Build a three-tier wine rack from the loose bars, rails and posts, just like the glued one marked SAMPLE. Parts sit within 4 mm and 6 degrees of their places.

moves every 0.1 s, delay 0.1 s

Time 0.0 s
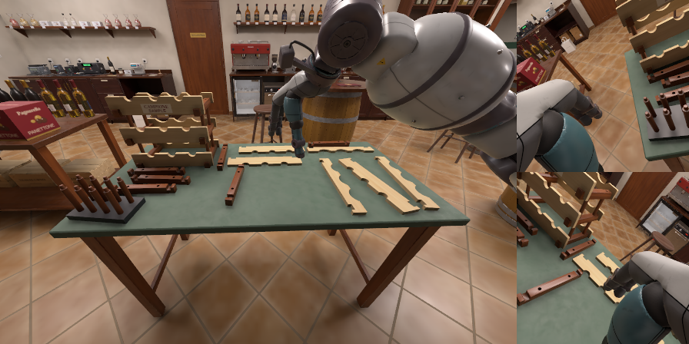C534 R518546355500600501466499594119t521486652i530630654m506630655e631540317 L346543314500600499534499406119t521514652i530370654m506370654e338559201 E480534

hold
R500498500 L500498500
R500493500e497500501 L500493499e502498503
R500487499e495497502 L500486499e503493504
R500481499e496491501 L500480499e503487504
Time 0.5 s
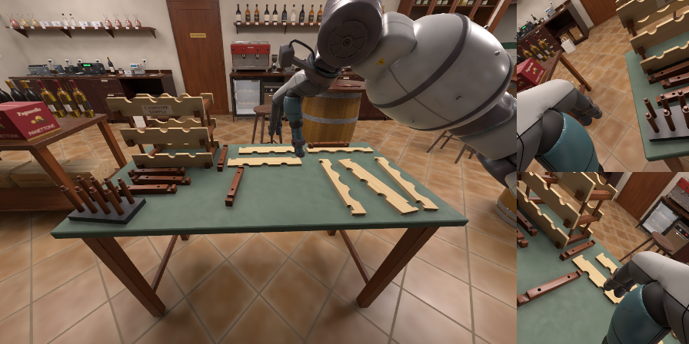C534 R518546356499600501466499594119t521486652i530630654m506630655e630542318 L346543314500600499533499406119t521514652i530370654m506370654e338561203 E480534

R501477499e495487501 L501477500e503484506
R500472500501500500500e494484501 L501472500e503482507
R499473500e495482501 L500474500500500500500e503481506
R500478500e497482500 L500477500e503482503
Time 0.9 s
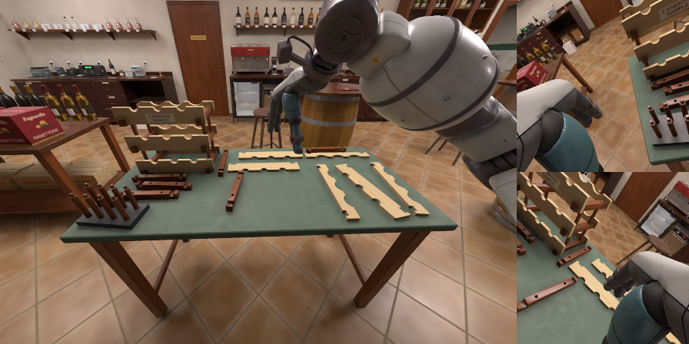C534 R517544358499600501466498594119t521486652i530630654m506630655e626545321 L345541316501600500534499406119t521514652i530370654m506370654e338562208 E480534

R500478500e498482499 L500478500e503482503
R500477500e498481499 L500478500e502481502
R500477500e497482500 L500478500e502481502
R500478500e498482500 L500478500e502482502
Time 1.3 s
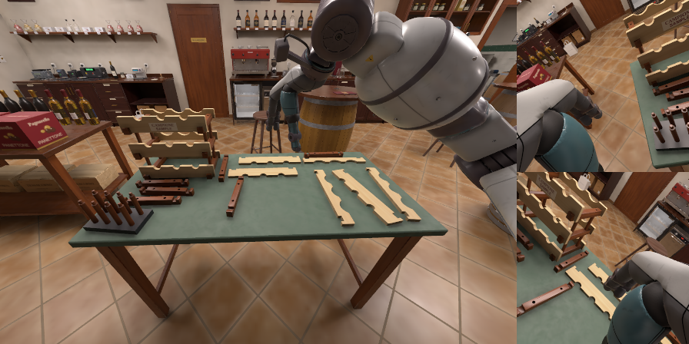C534 R516544360499600501466498594119t521486652i530630654m506630655e625546323 L344541318500600499533499406119t521514652i530370654m506370654e339564211 E480534

R500480500e498483499 L500479500e502482502
R500481500e499482498 L500481501e502483501
R500481500e499481498 L500480501e502482501
R500479500e499481499 L500479500e502482501
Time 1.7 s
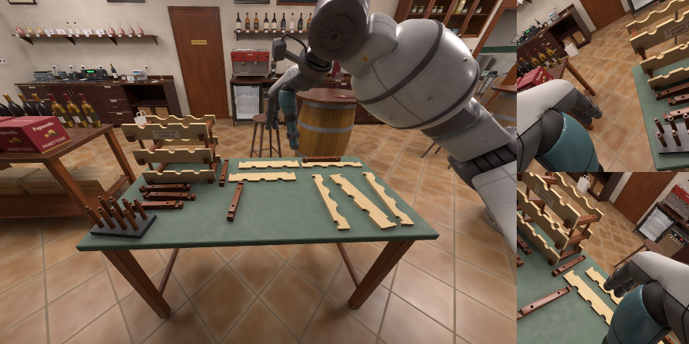C534 R515544362499600501466499594119t521486652i530630654m506630655e623548325 L344541321501600500533499406119t521514652i530370654m506370654e339565215 E480534

R500481500e499483499 L500481499e502483501
R500482500e499483498 L500482500e502484501
R500483500e499484498 L500483500e503484501
R500483501e500483497 L500484500e503484500
